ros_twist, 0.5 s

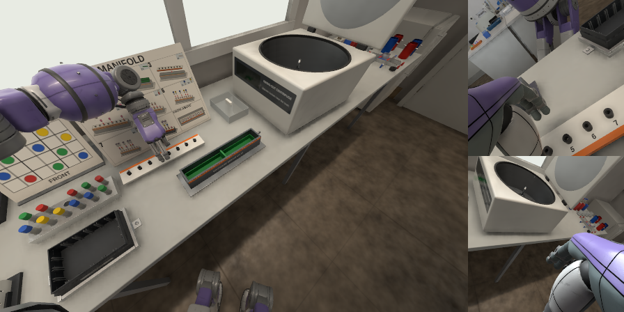R 358 -352 1114, 0 0 -100, 100 0 0, 96, tips 15 -12 123, 21 106 124, 4 106 125, -13 107 122. L 448 340 816, 0 0 -100, 66 75 0, 70, tips 15 -4 125, 24 -89 125, 6 -89 126, -10 -41 66. Base. Head 12 54. Camera 173 15 1248, 57 12 -81, 21 -98 0

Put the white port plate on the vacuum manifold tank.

right_twist: {linear: {x: 0.000, y: 0.000, z: 0.000}, angular: {x: 0.00, y: 0.00, z: 0.00}}
right_gripper: {position: 0.096}
right_thumb: {thumb_x: 0.000, thumb_y: 0.000, thumb_z: 0.000}
right_index: {index_x: 0.000, index_y: 0.000, index_z: 0.000}
right_middle: {middle_x: 0.000, middle_y: 0.000, middle_z: 0.000}
right_ring: {ring_x: 0.000, ring_y: 0.000, ring_z: 0.000}
left_twist: {linear: {x: 0.006, y: -0.004, z: -0.058}, angular: {x: 0.00, y: 0.00, z: 0.00}}
left_gripper: {position: 0.070}
left_thumb: {thumb_x: 0.000, thumb_y: 0.000, thumb_z: 0.000}
left_index: {index_x: 0.000, index_y: 0.000, index_z: 0.000}
left_middle: {middle_x: 0.000, middle_y: 0.000, middle_z: 0.000}
left_ring: {ring_x: 0.000, ring_y: 0.000, ring_z: 0.000}
cmd_vel: {linear: {x: 0.000, y: 0.000}, angular: {z: 0.000}}
head: {pan: 0.00, tilt: 0.00}
